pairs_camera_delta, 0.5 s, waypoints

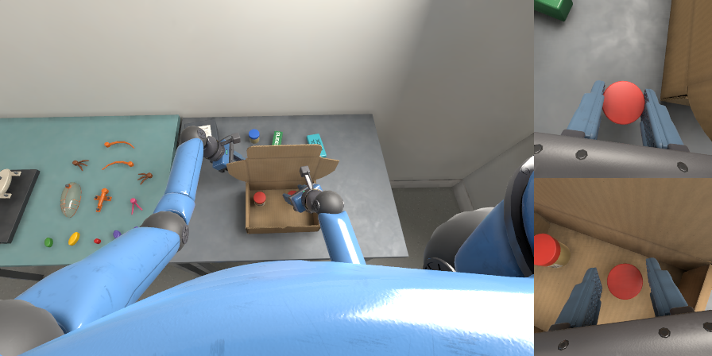R 92 52 891, -31 -8 95, 85 -48 23, 51. L -89 -40 938, 58 34 74, 4 90 -44, 41. Base. Camera 892, 0 -44 -90

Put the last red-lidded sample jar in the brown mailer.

R: position x=+25 y=-8 z=-57 rotation rx=+0.5 ry=-10.2 rz=-17.5 grip=+13 | L: position x=-69 y=+1 z=-51 rotation rx=-0.1 ry=+0.1 rz=+0.0 grip=-10 | base forward=+0 left=+0 turn_left=+0.0
